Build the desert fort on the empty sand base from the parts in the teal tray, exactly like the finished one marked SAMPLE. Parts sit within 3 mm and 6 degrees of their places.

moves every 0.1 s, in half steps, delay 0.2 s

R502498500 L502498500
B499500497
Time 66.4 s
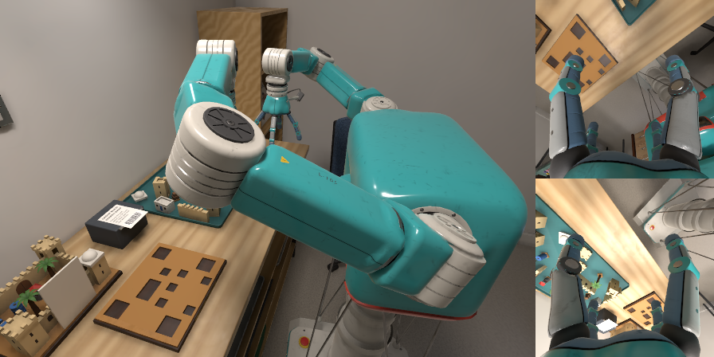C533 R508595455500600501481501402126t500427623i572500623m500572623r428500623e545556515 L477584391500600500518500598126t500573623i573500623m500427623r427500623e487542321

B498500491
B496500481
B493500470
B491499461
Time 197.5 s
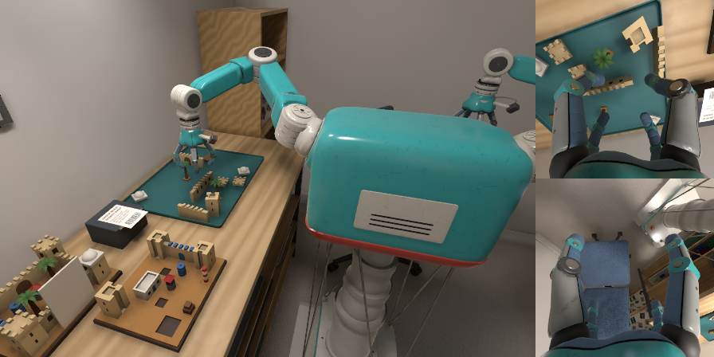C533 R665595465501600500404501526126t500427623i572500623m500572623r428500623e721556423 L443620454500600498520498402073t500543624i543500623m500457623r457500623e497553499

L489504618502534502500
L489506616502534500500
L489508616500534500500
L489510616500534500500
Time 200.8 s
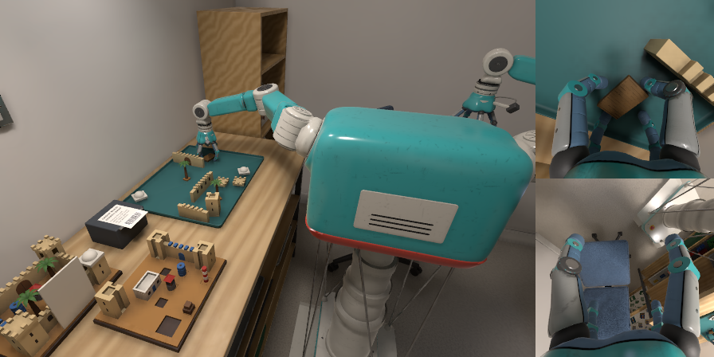C533 R665595465501600500404501526126t500427623i572500623m500572623r428500623e721556423 L435657528498600498450498413060t500536624i537500623m500463623r463500624e502584504

Lt500500499i494500500m500500499r506500500
Lt500500499i494500500r506500500
Li494500499r506500499
Li499500500m500500501r506500500
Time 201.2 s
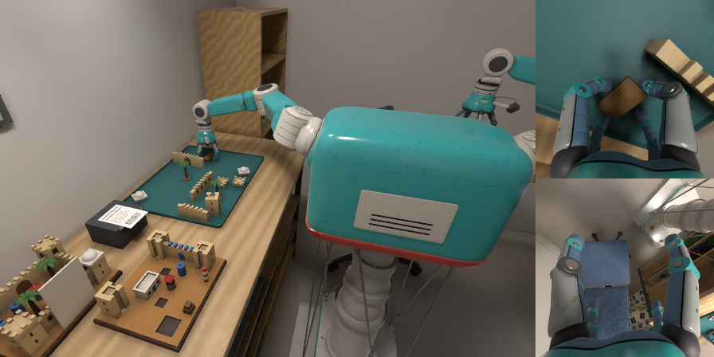C533 R665595465501600500404501526126t500427623i572500623m500572623r428500623e721556423 L435656528498600498450498413058t500534624i531500623m500463623r469500624e502584504

Lr506500500
Lr505500500
Lr506500500
Lr506500500
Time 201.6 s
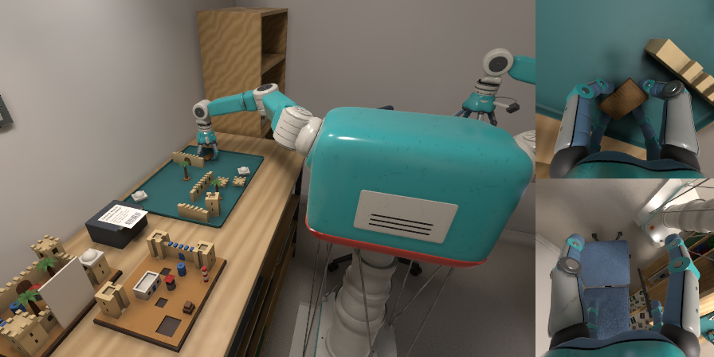C533 R665595465501600500404501526126t500427623i572500623m500572623r428500623e721556423 L435656528498600498450498413059t500535623i528500623m500462623r476500623e502584504

Lt500498499i497500499m500502499r502500499
Lt500495499i492500498m500508499r506500497
Lt500491498i486500495m500513497r511500494
Lt500490497i485500494m500515496r513500493
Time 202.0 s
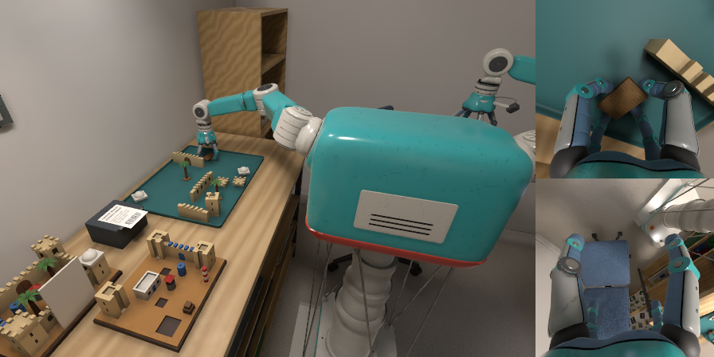C533 R665595465501600500404501526126t500427623i572500623m500572623r428500623e721556423 L435656528498600498450498413059t500534623i529500624m500462624r480500624e502584504

Li486500495r513500494
hold
Lt500491498r512500495
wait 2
L499476496
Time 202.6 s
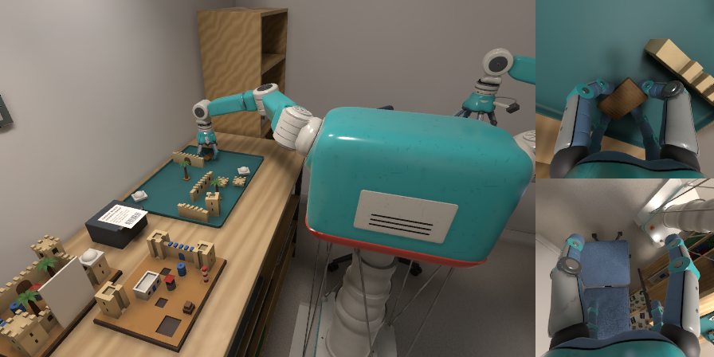C533 R665595465501600500404501526126t500427623i572500623m500572623r428500623e721556423 L435656528498600498450498413055t500533623i527500623m500464623r481500622e502584504

L499450492
L498420472
L497404446500498500500
Re500500500 L495404418500496500500e520426497
